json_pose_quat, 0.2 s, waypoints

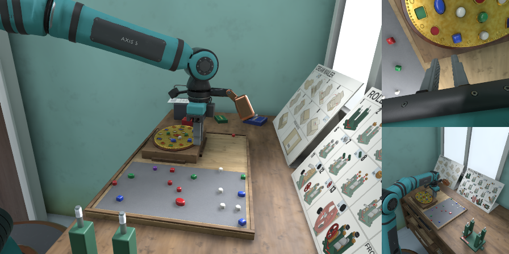R 500 453 77, 0 0 -100, -30 95 0, 22. Camera 858 -190 389, -48 80 -35, 86 52 1
{"arm": {"position": [0.500, 0.453, 0.077], "rotation": [0.001, 0.152, -0.988, -0.001], "gripper": 0.022}}

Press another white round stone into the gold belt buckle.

{"arm": {"position": [0.569, 0.425, 0.062], "rotation": [0.000, 0.127, -0.992, 0.000], "gripper": 0.021}}
